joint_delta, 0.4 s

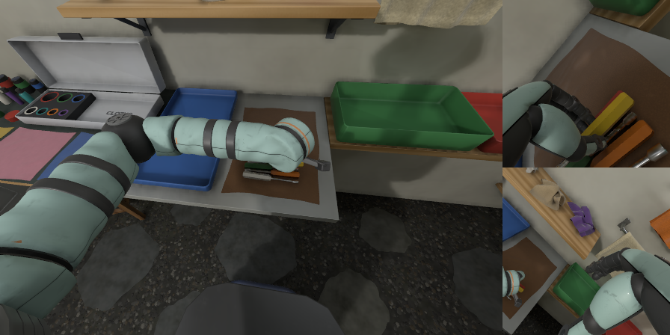R joints 170 62 -77 89 -121 147 -170, 330 -96 544, 0 0 -100, 100 0 0, 81, tips 13 -10 103, 18 89 104, 3 90 105. L joints 88 31 -70 108 82 -117 132, 512 -18 37, -2 0 -100, -100 -4 2, 13, tips 14 -25 104, 17 -50 105, 4 -51 104. Torso joints 140. Base. Head 9 41. Camera 212 12 454, 54 11 -83, 14 -99 -4

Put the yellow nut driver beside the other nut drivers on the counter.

L500496497496501497509487t505470486i500518492m501506498 B500500500 E499500
